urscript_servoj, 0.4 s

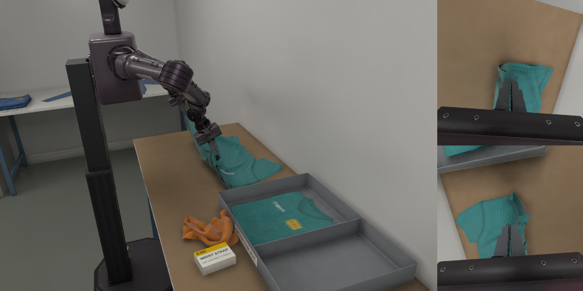R joints 90 66 -125 125 -44 -36 46, 404 -241 994, 37 1 -93, -93 -1 -37, 2. L joints 98 89 -131 120 -38 -25 20, 401 365 995, 38 0 -93, 93 1 38, 2. Torso joints 909. Base. Camera 13 -1600 1645, 26 88 -40, 95 -30 -5
servoj([1.5762, 1.1441, -2.1887, 2.1811, -0.7655, -0.6207, 0.8024]) # right
rq_move(249) # right
servoj([1.7043, 1.5498, -2.2921, 2.1011, -0.6682, -0.4411, 0.3475]) # left
rq_move(250) # left
set_torso([0.909])
set_base([0.000, 0.000, 0.0000])

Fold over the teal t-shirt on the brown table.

servoj([1.4761, 1.1754, -2.1653, 2.2039, -0.7262, -0.6795, 0.7636]) # right
rq_move(243) # right
servoj([1.6599, 1.5799, -2.3255, 2.1208, -0.6171, -0.4663, 0.3135]) # left
rq_move(251) # left
set_base([0.000, 0.000, 0.0002])
